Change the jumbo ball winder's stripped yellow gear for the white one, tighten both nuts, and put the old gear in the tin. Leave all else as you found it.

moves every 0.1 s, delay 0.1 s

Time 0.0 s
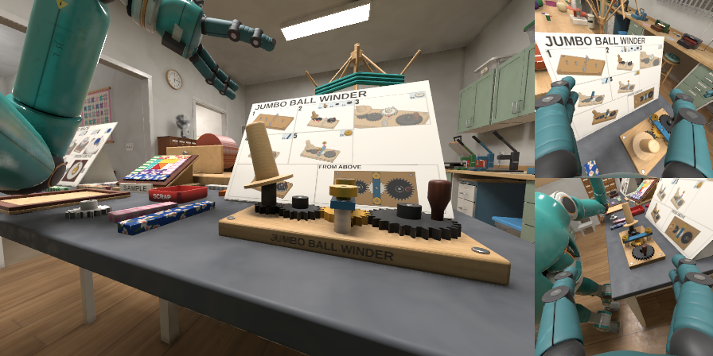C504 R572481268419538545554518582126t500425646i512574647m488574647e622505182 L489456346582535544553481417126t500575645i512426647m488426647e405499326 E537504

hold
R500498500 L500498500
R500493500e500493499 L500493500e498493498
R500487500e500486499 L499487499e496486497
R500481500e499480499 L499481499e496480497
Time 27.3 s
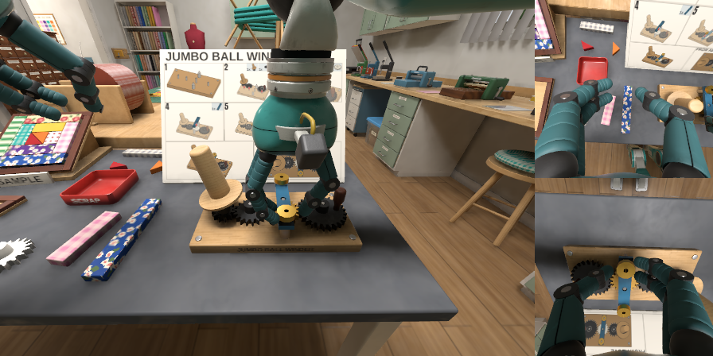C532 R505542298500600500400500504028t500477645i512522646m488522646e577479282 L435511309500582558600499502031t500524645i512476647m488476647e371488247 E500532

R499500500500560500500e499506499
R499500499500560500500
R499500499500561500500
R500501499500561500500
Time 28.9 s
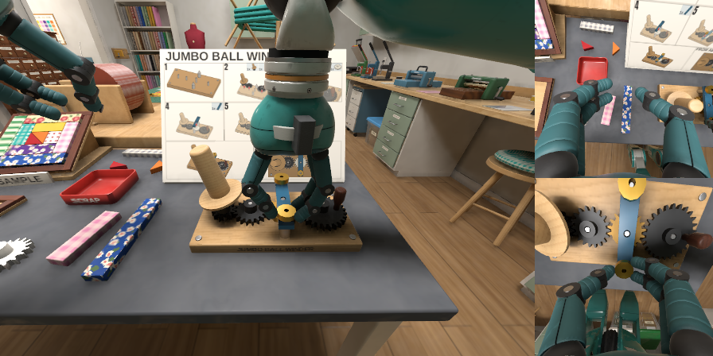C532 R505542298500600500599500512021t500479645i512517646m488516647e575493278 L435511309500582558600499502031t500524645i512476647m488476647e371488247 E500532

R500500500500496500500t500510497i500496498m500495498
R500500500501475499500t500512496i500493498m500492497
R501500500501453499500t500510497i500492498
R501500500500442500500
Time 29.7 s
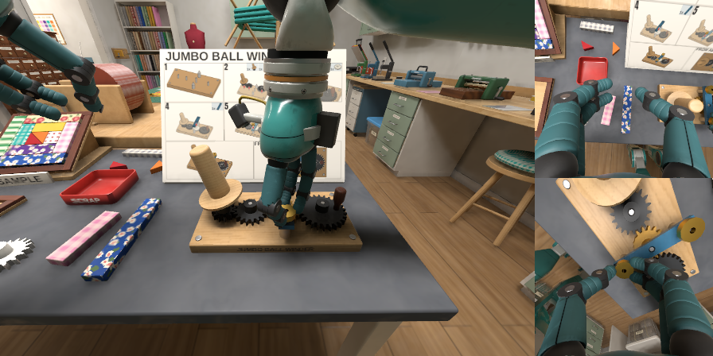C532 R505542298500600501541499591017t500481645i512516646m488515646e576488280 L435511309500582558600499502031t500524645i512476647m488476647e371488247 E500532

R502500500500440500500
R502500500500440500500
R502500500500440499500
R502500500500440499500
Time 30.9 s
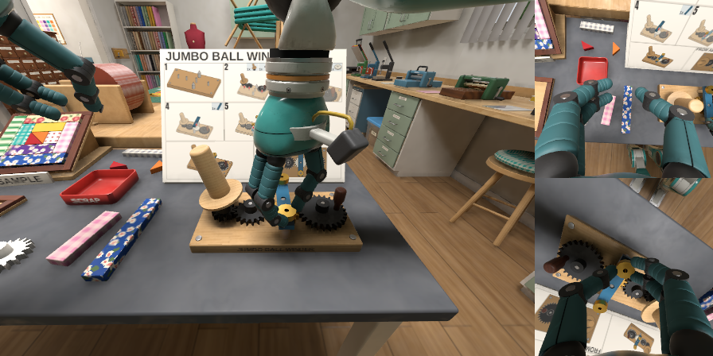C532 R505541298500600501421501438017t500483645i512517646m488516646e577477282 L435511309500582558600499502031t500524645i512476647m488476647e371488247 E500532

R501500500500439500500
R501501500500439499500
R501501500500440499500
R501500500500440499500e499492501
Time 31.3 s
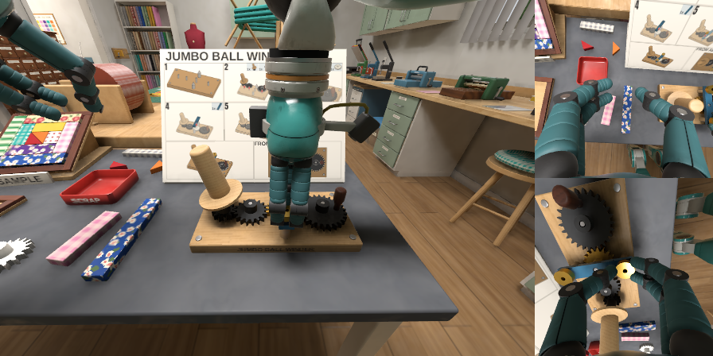C532 R505541299500600501499501400017t500483645i512517646m488516646e576475283 L435511309500582557600499502031t500524645i512476647m488476647e371488247 E500532

R501500500500439500500t500506498i500494498m500494499
R501500500500440500500t500502499i500498499m500498499
R502500500500444500500t500499500i500501500m500501500
R502500500500464500500t500499500i500503500m500503500
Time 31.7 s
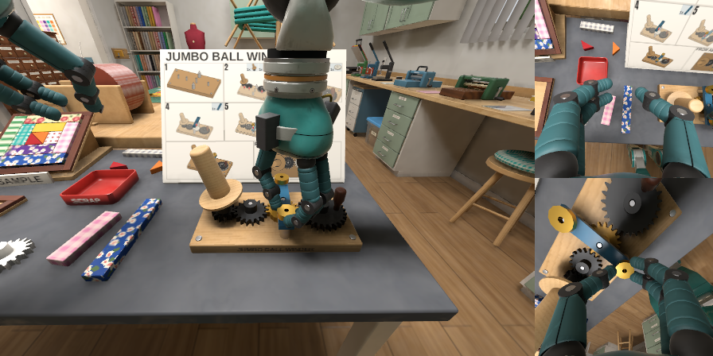C532 R504541298500600501577500436017t500481645i512516646m488515646e576472283 L435511309500582558600499502031t500524645i512476647m488476647e371488247 E500532

Rt500498500i500504500m500504500
R500501499500498500500
hold
Ri500501500
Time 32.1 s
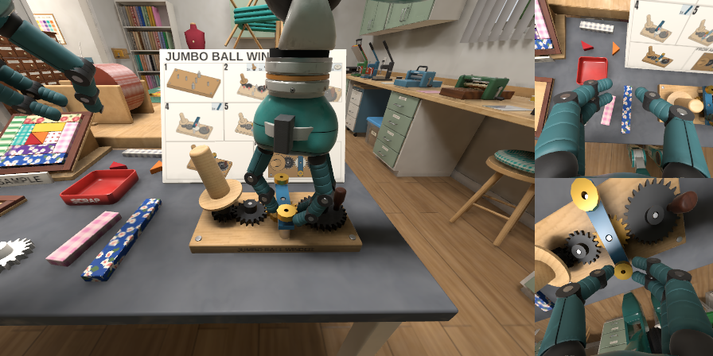C532 R505541298500600501593500464024t500478645i512520646m488519646e576472283 L435511309500582557600499502031t500524645i512476647m488476647e371488247 E500532

Rt500500499
R500500500500512500500
R500500501500534500500
R500500501500549500500e499501500
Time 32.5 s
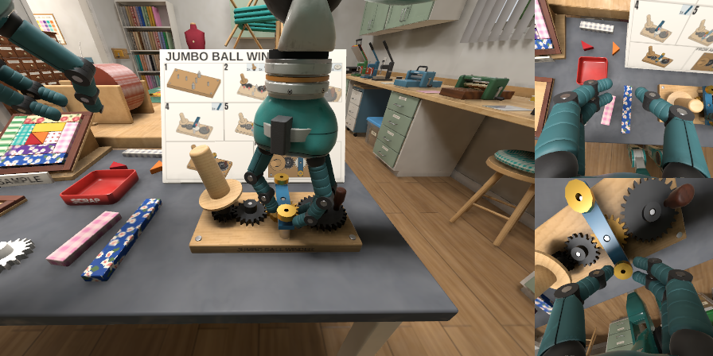C532 R505542298500600501587500452025t500478645i512520646m488520646e576472283 L435511309500582557600499502031t500524645i512476647m488476647e371488247 E500532

R501500500500554500500
R501499500500555500500
R501500500500556500500i500501500m500501500
R500500501500555500500t500500501m500502501
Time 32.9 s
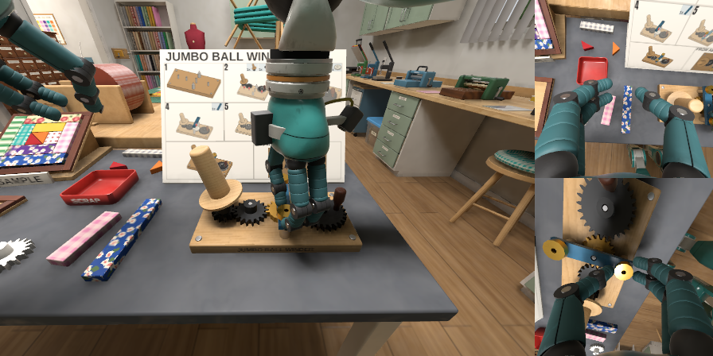C532 R505541298500600501526501403025t500478644i512520646m488520646e576474283 L435511309500582558600499502031t500524645i512476647m488476647e371488247 E500532

R500500501500555500500t500499501e500503500
R501501500500555500500
R501500500500555500500m500501500
R500500499500554500500
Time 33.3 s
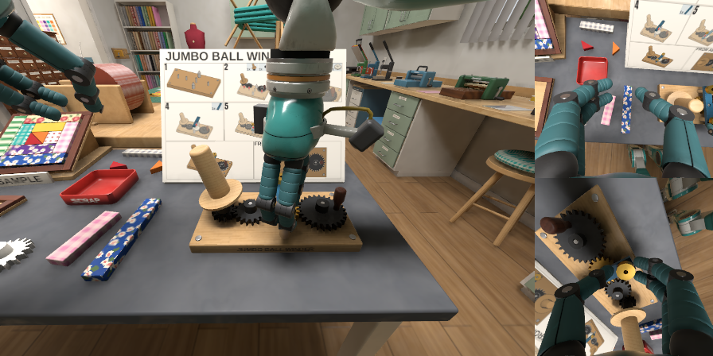C532 R505542298500600501448501415027t500477645i512521646m488521647e577475282 L435511309500582557600499502031t500524645i512476647m488476647e371488247 E500532

R500500499500555500500
R500500499500555500500e501503499
R500500500500555500500i500501501
R500500500500555500500
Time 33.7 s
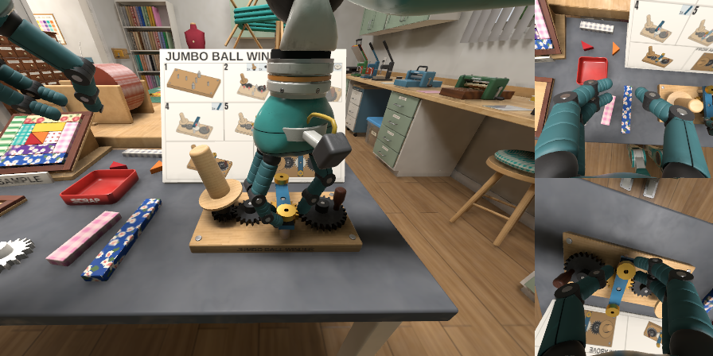C532 R505541298500600501402501480028t500477645i512521646m488522647e577478282 L435511309500582558600499502031t500524645i512476647m488476647e371488247 E500532

R500501499500555500500
R500500499500555500500
R499500499500555500500
R499500500500555500500t500505500i500494500m500495500e499505499
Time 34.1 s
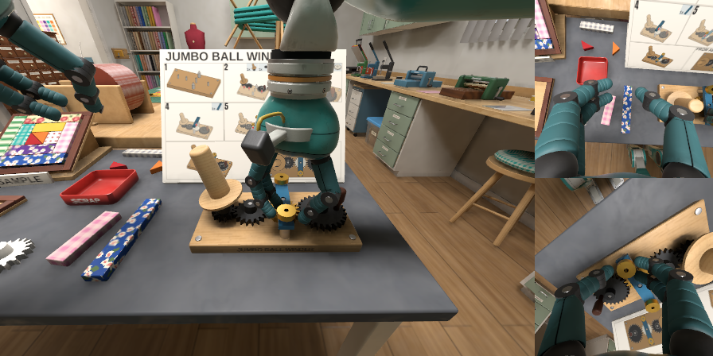C532 R505542298500600500418500558028t500477645i512522647m488522647e577481281 L435511309500582557600499502031t500524645i512476647m488476647e371488247 E500532

R500500500500555500500
R500500500500543500500t500505500i500494500m500495500
R500500500500521500500t500505500i500499500m500494500
Rt500500499m500494500
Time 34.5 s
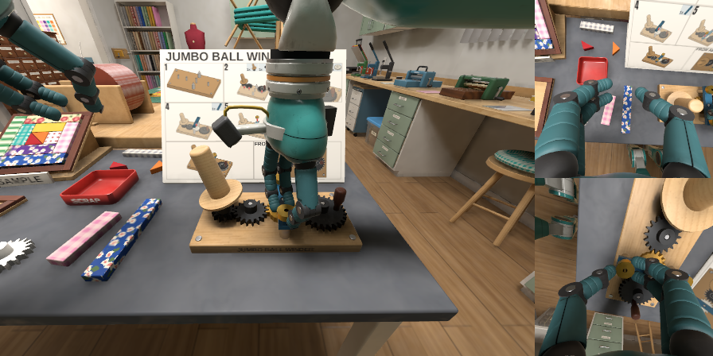C532 R505542298500600500473500596019t500481646i512518647m488517647e577484281 L435511309500582558600499502031t500524645i512476647m488476647e371488247 E500532

Rt500502499i500497499m500499499
Rt500506498i500493498m500497498
Rt500510497i500491497m500495497
R500500500500496500500
R501500500500475500500t500510496i500491497m500494498
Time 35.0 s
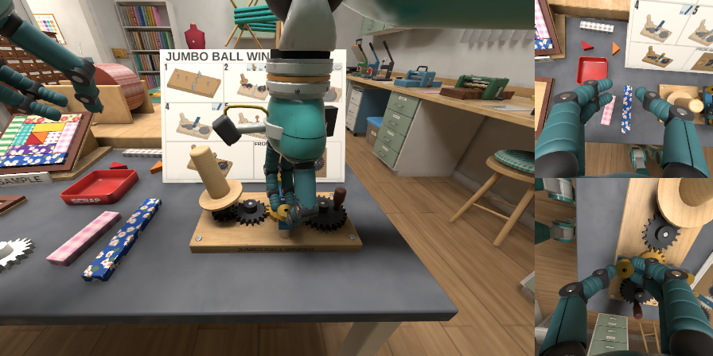C532 R505542298500600500474500596017t500482645i512517647m488515646e577484281 L435511309500582557600499502031t500524645i512476647m488476647e371488247 E500532

R501500501500453500500t500510496i500490497
R501500501500441500500
R501500501500439500500t500511496i500489496m500493498
R501500501500440500500
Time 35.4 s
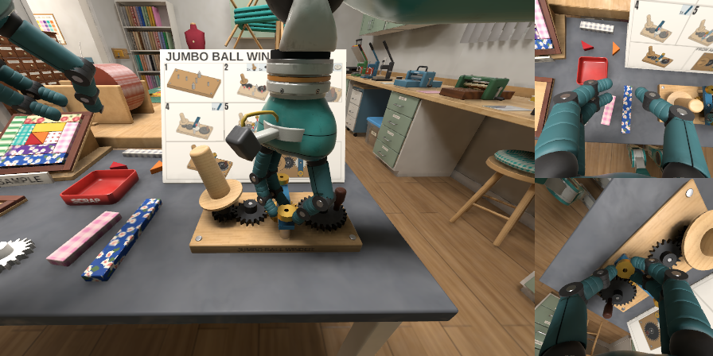C532 R505542298500600500418500558016t500483645i512517647m488515646e577482281 L435511309500582558600499502031t500524645i512476647m488476647e371488247 E500532

R501500501500439500500e500489502
R501500501500439500500
R500500501500439500500
R500500501500440499500
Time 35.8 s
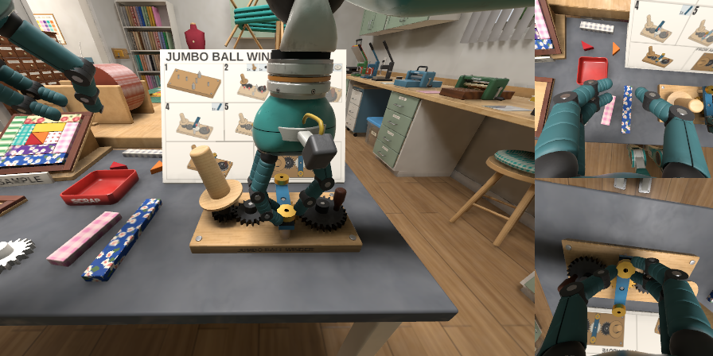C532 R505542299500600501404500473016t500483645i512518647m488516647e577478282 L435512309500582558600499502031t500524645i512476647m488476647e371488247 E500532

R500500501500439499500
R500500501500439500500
R500500500500439500500
R501500500500440500500
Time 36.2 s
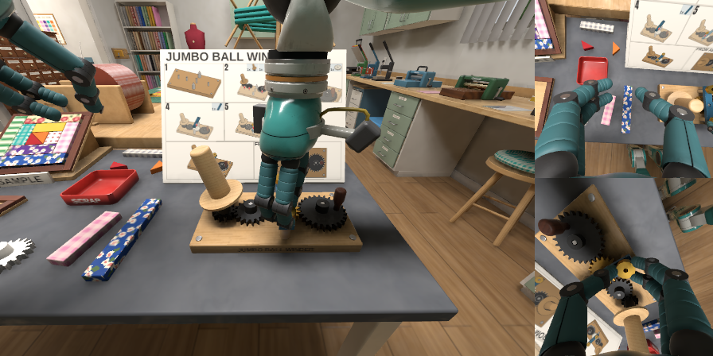C532 R505542299500600500461500408016t500484645i512518647m488516647e576476282 L435512309500582557600499502031t500524645i512476647m488476647e371488247 E500532

R500500500500439500500e499491502
R501501500500439500500
R501500500500439500500
R501500500500439499500
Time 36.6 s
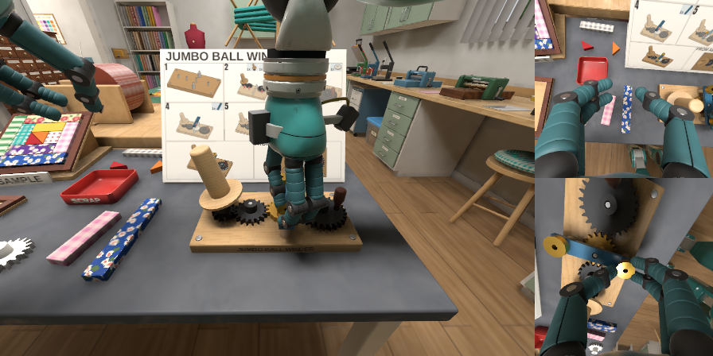C532 R504541299500600500548500412016t500483645i512517647m488516647e576473283 L435511309500582557600499502031t500524645i512476647m488476647e371488247 E500532

R501500500500444500500
R501499500500465500500
R501497500501486500500
R501494501
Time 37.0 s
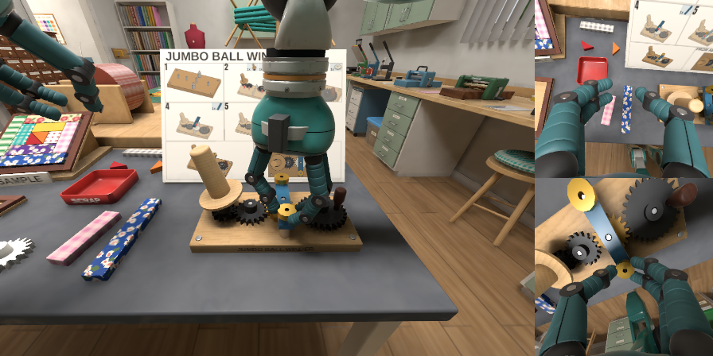C532 R504541298500600500591500459016t500483645i512517647m488515646e576472283 L435511309500582558600499502031t500524645i512476647m488476647e371488247 E500532

R501492501
R500494500t500509497i500492497m500494498
Rt500507498i500493498m500496499
hold
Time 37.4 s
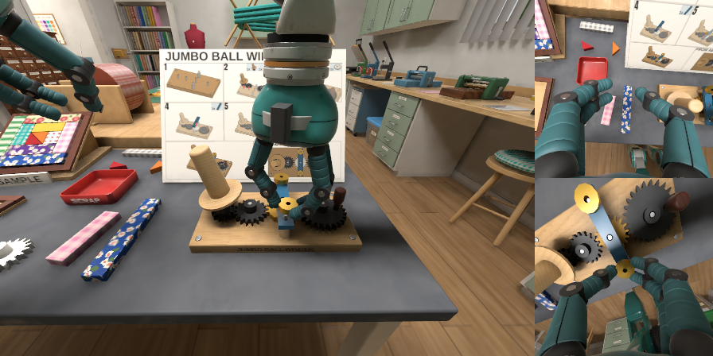C532 R504539299500600501592500460016t500483645i512517647m488515646e576470283 L435511309500582558600499502031t500524645i512476647m488476647e371488247 E500532

hold
R499497495500514500500t500508497m500495498
R499495489500530500500
R499496483500543500500e502498499
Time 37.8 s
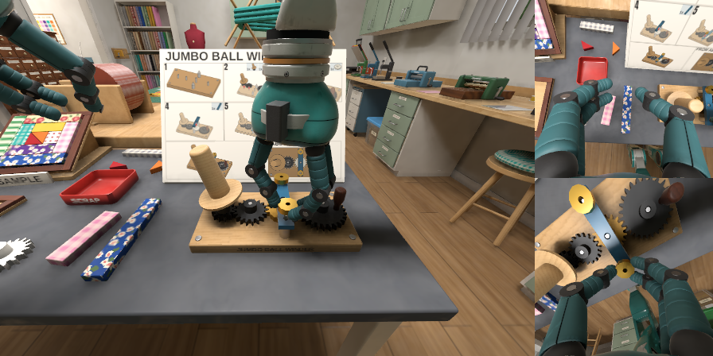C532 R504538297500600501585500447017t500482646i512517647m488515647e576470283 L435511309500582557600499502031t500524645i512476647m488476647e371488247 E500532

R499498480500550500500t500509497i500492497e502500499
R498501479500554500500t500510496i500491497m500494498e500504499
R497506479499556500500t500511496i500490497m500493498e499509500
R496510482500556500500
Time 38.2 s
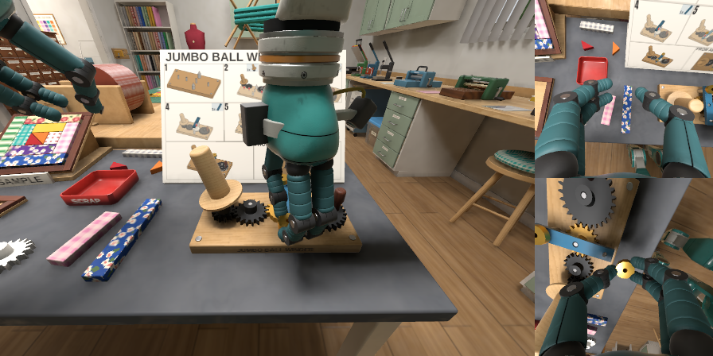C532 R504538289501600501528501404016t500483645i512517647m488515646e576471283 L435512309500582557600499502031t500524645i512476647m488476647e371488247 E500532

R496514484500556500500m500493497
R496516487500556500500
R495518490500556501500
R495519497500557501500
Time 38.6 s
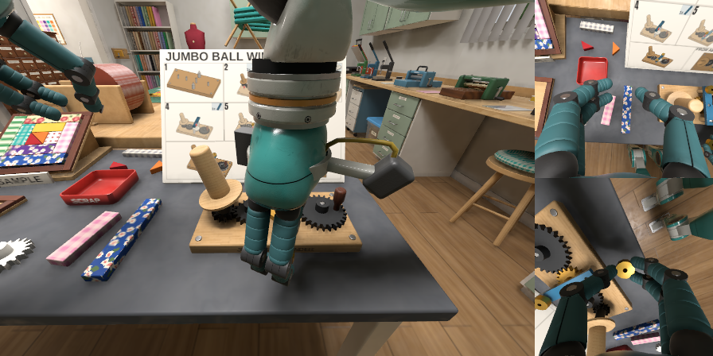C532 R502544282501600501448501415016t500483645i512517647m488515646e575477282 L435511309500582558600499502031t500524645i512476647m488476647e371488247 E500532

R496519503500556500500
R498516510500554500500
R499513514500550500500
R499510511500533500500e499508498
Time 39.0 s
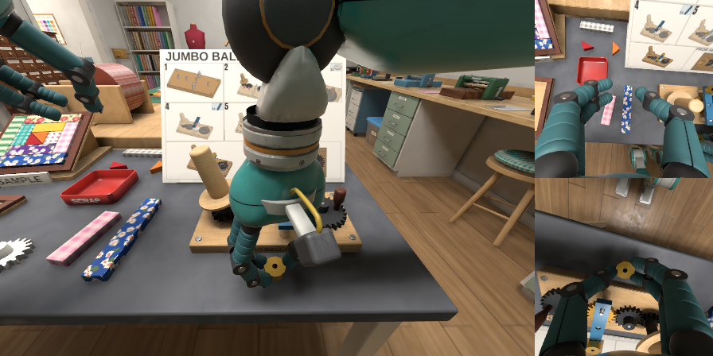C532 R501552285501600501402501479016t500483645i512517647m488515646e574487281 L435511309500582557600499502031t500524645i512476647m488476647e371488247 E500532

R499509505500515500500
R500507501t500509497i500491497m500494499
R500506500500501500500t500505498i500494498m500497499
Rt500502499i500498499m500499499
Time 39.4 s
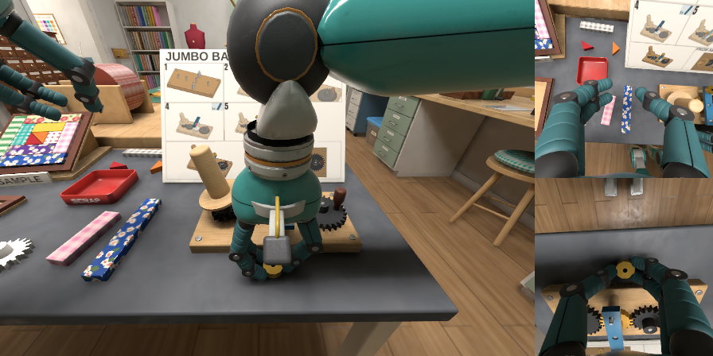C532 R500555287501600500400501501016t500483645i512517647m488515647e573490280 L435511309500582557600499502031t500524645i512476647m488476647e371488247 E500532

Rt500499500i500501500m500501500
Rt500498500i500502500m500502500
Rt500497500i500503500m500503500
Rt500496500i500505500m500504500
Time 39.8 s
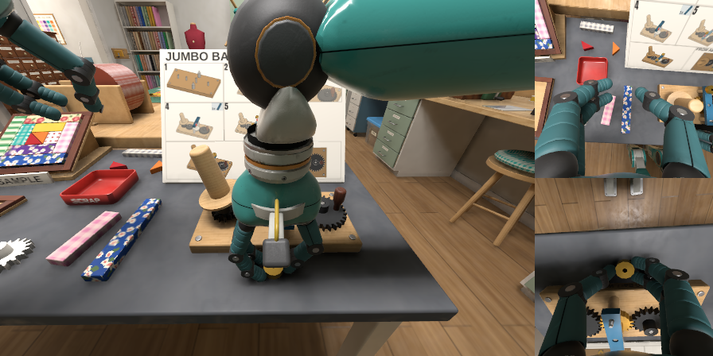C532 R500556287501600500400501501021t500480646i512519647m488517646e573490280 L435511309500582558600499502031t500524645i512476647m488476647e371488247 E500532

Rt500495500i500507500m500506500
Ri500504500
hold
hold
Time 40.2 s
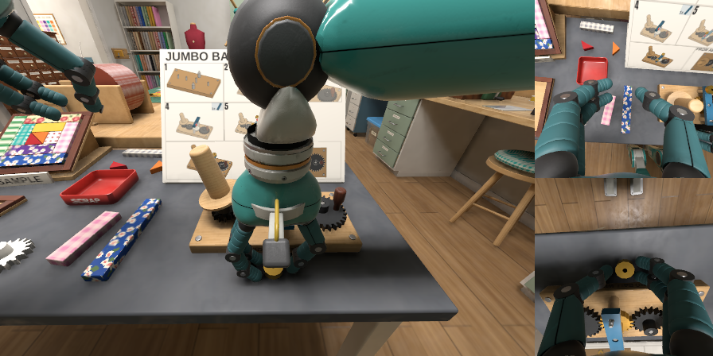C532 R500556287501600500400501501031t500475646i512524647m488523646e573490280 L435511309500582557600499502031t500524645i512476647m488476647e371488247 E500532

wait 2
R500495500
R500491499500501500500
R500487497501508500500
R501483494501517501500
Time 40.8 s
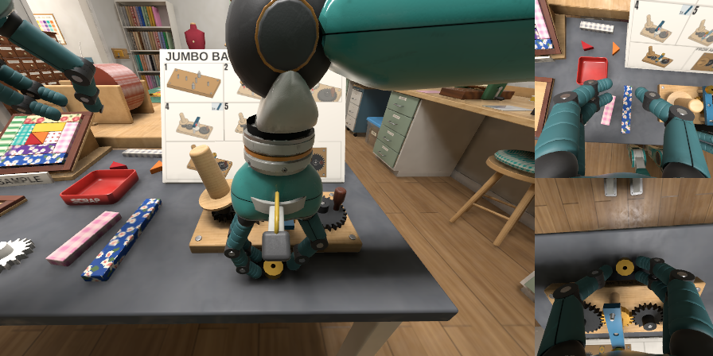C532 R500553287501600501400501503032t500475646i512524647m488523646e573489280 L435511309500582558600499502031t500524645i512476647m488476647e371488247 E500532

R502475498501530502500
R504470507502543502500
R505472520502550502500
R505478532501553503500
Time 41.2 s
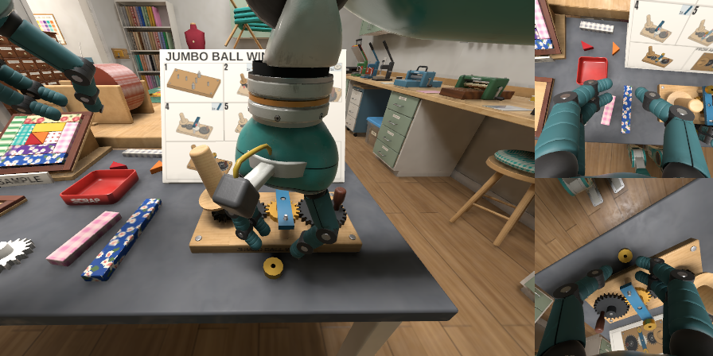C532 R501542288499600504414497551032t500475646i512524647m488523646e576487280 L435511309500582558600499502031t500524645i512476647m488476647e371488247 E500532

R504484539500554503500e500494502
R504488541499554502500e496494503
R503491542498554501500e490496503
R503494541497553500500
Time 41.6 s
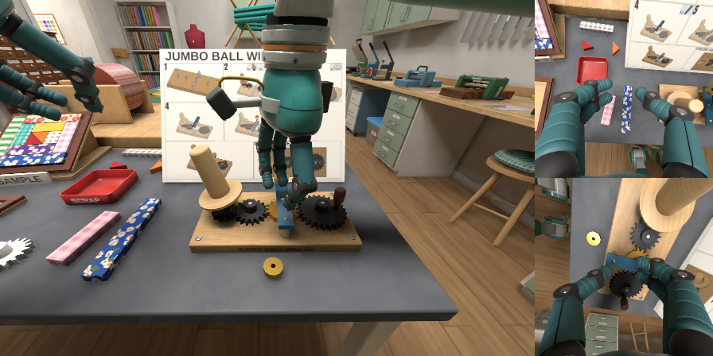C532 R503535304498600505478495597032t500475646i512524647m488523646e576485281 L435511309500582557600499502031t500524645i512476647m488476647e371488247 E500532

R503498536497546500500
R502501530498537499500
R501501523499528499500
R500501515500519500500
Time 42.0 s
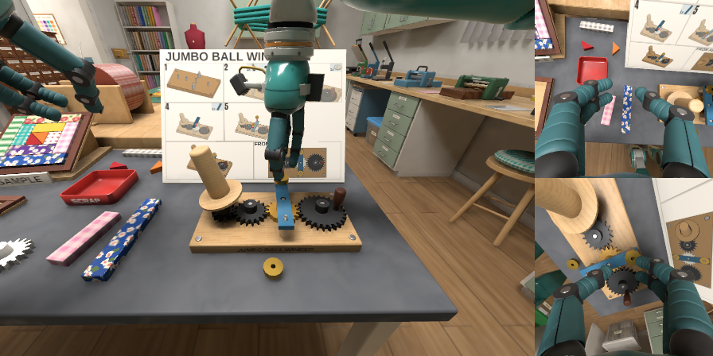C532 R505535319500600500540500592032t500475646i512524647m488523646e569485282 L435512309500582557600499502031t500524645i512476647m488476647e371488247 E500532

R500501507501510500500
hold
hold
hold
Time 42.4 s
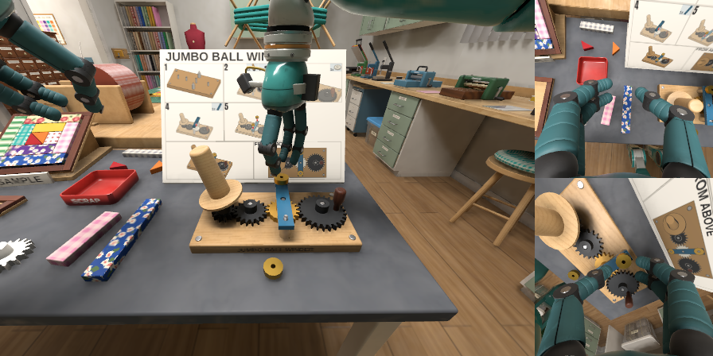C532 R505535321500600501552499585032t500475646i512524647m488523646e567485282 L435512309500582558600499502031t500524645i512476647m488476647e371488247 E500532

R499504501500522500500
R499507501500545500500e498508499
R499509500500555500500e498510498
R499509500501555500500e498511497
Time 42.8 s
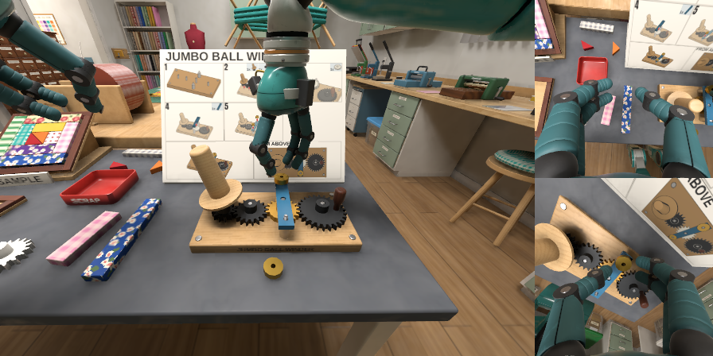C532 R505537322501600500582499557032t500475646i512524647m488523646e567486282 L435512309500582557600499502031t500524645i512476647m488476647e371488247 E500532

R499508500501555500500
R500508500500551500500t500505500i500495500m500496500
R500508499500532500500i500494500m500495500
R500507500500512500500t500505500i500494500
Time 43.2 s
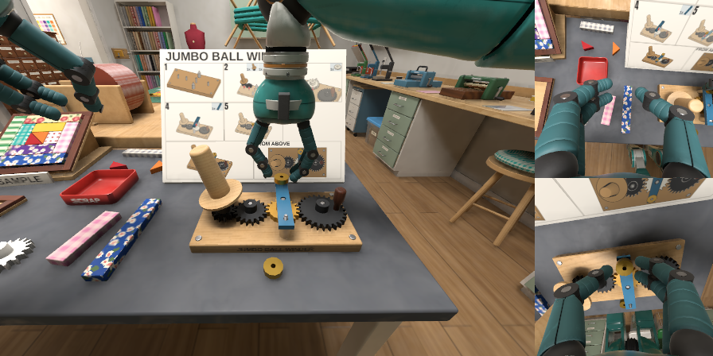C532 R505540322501600501599499485028t500477646i512522647m488522646e565492281 L435511309500582558600499502031t500524645i512476647m488476647e371488247 E500532

Rt500505500i500494500m500495500
Rt500505500i500494500m500495500
Rt500500499i500494500m500501500
Rt500503499i500497499m500498499
